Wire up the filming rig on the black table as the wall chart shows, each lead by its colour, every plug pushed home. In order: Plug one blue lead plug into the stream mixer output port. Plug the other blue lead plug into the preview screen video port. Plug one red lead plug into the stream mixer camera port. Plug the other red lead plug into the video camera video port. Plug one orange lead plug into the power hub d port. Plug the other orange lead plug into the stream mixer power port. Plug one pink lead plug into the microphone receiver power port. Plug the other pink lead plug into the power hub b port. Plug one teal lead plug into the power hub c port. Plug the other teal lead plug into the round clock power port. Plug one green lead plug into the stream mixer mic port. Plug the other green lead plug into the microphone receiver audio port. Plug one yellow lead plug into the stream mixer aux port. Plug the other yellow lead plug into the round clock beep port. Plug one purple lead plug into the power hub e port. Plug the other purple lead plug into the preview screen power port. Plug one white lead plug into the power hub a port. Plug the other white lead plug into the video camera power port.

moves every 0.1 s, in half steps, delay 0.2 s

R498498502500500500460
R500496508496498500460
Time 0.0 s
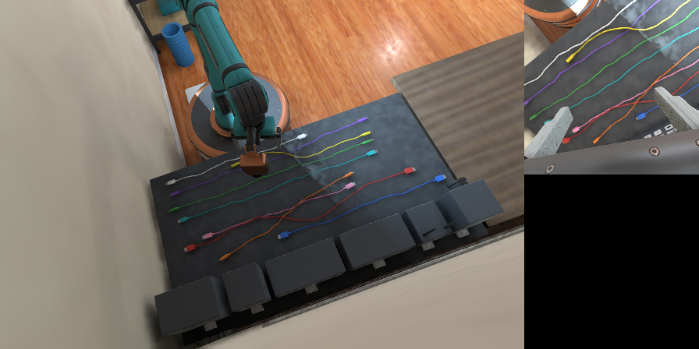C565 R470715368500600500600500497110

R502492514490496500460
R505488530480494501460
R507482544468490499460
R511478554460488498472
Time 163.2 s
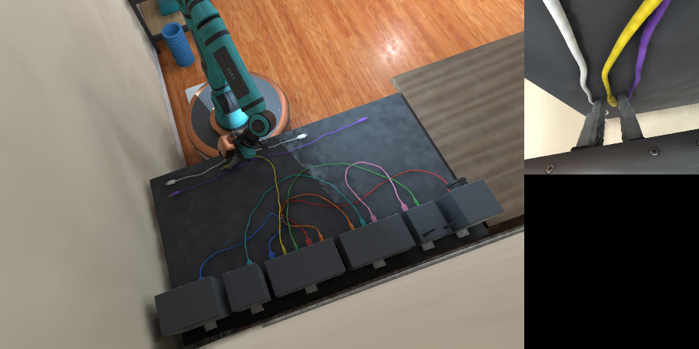C565 R431779382433564463549500413019

hold
hold
R501494503
R501482503
R501466498
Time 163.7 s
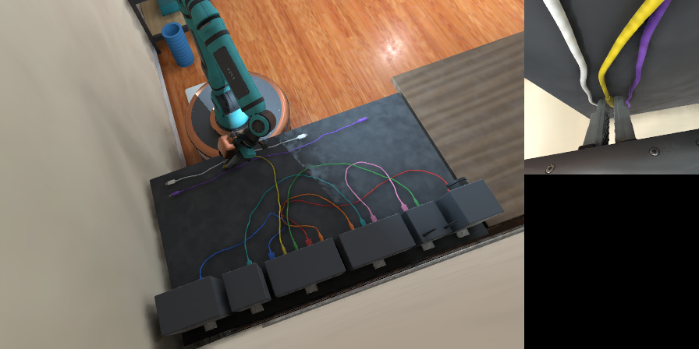C565 R431779382433564463549500413008

R500442484500494500500
R502426464500484500500
R506428434500472500500
R508444409497460501500
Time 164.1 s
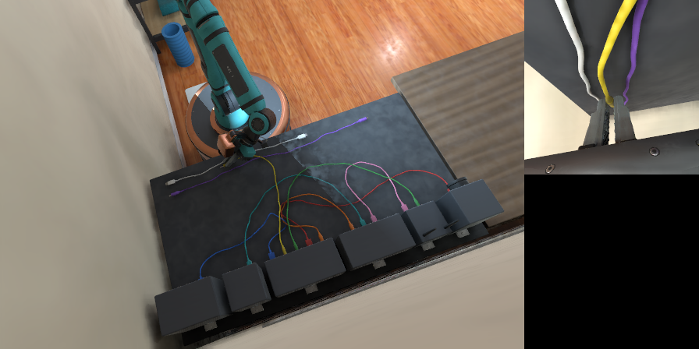C565 R431773381434564462550501414008

R509466388497452501500
R510484383497448500500
R510492384498448499500
R511498387499448499500
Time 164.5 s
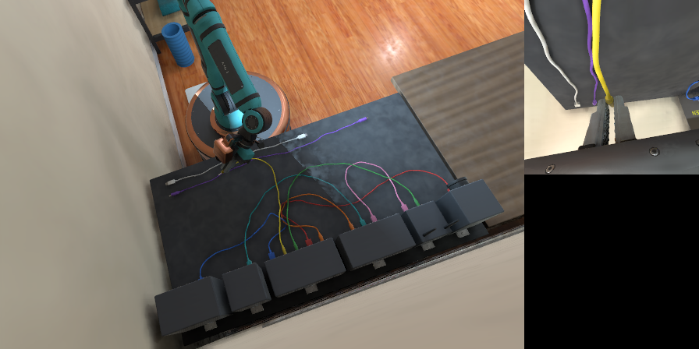C565 R432765366444565449568501427008

R512496389497448500500
R513498390497448500500
R511498391497448499500
R512498391499448498500
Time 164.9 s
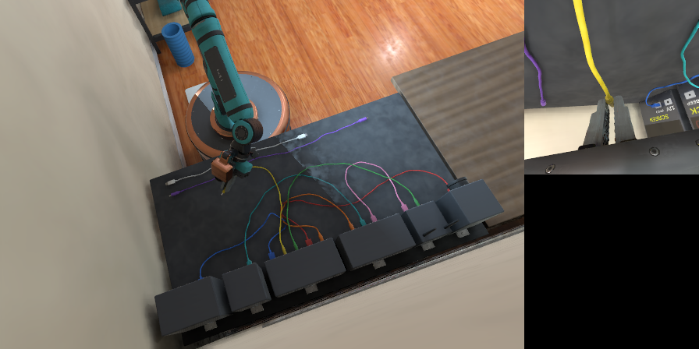C565 R434764347461565435586501449008

R512498394499448498500
R513498395499448498500
R511498407498454499500
R508498419498460500500
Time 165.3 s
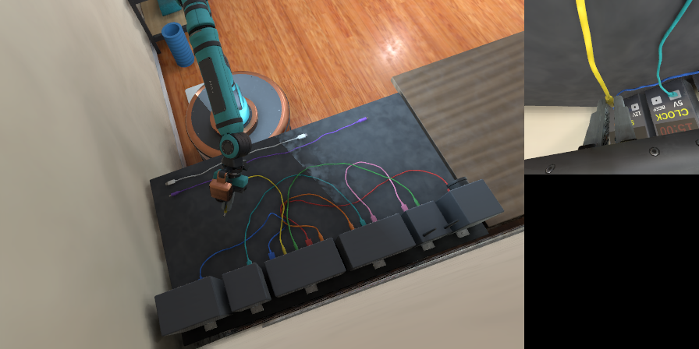C565 R436765329482565426597500476008

R507498430498466500500
R507498433498468500500
R508502434498472498500
R509504434498472498500
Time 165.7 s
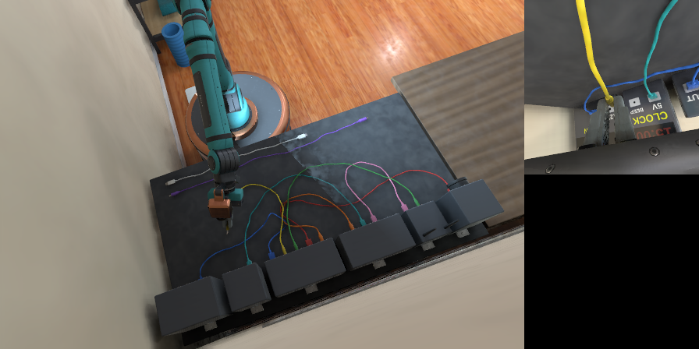C565 R438765315499565424600501499008

R510506434498474500500
R513510429498472500500
R514512421498472500500
R516516418500472500500
